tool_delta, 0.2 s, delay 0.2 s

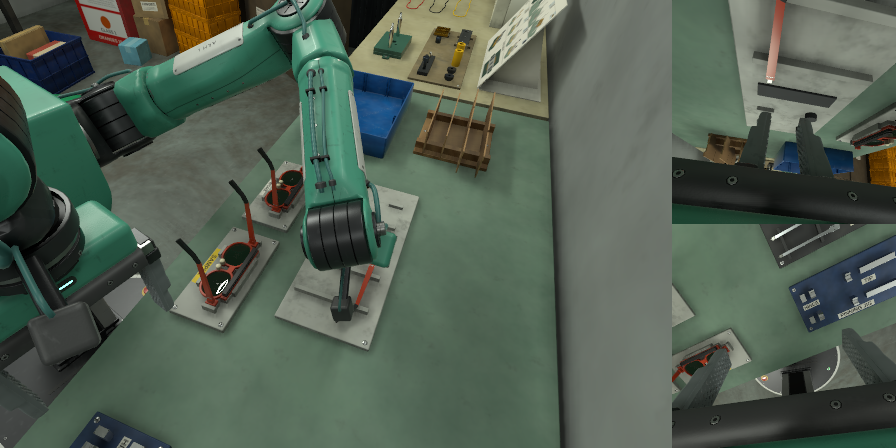R -187 324 159, 0 100 0, -58 0 -81, 110. L 67 479 420, 22 76 61, -94 0 33, 26. Base. Camera 1343, 4 72 69, 100 -5 0

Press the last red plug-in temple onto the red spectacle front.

R500501500 L537481500501477499500 B500500500
